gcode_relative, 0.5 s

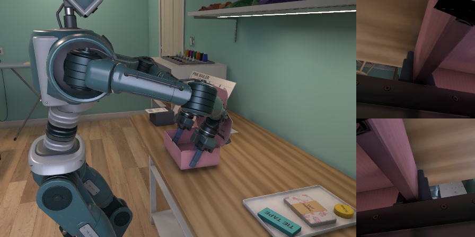R 410 -116 36, -44 2 -90, -2 -100 -1, 9. L 420 114 37, -45 2 -89, -5 -100 1, 9. Base. Camera 25 -1020 530, 32 89 -31, 94 -34 1

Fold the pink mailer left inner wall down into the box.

T1 G91 G1 X0.4 Y0.2 Z0.5 A0.1 B-0.1 C0.1 S6.7
T2 G91 G1 X0.0 Y0.0 Z0.0 A0.0 B0.0 C0.0 S6.8
M100 (base) 35.2 -31.8 15.7
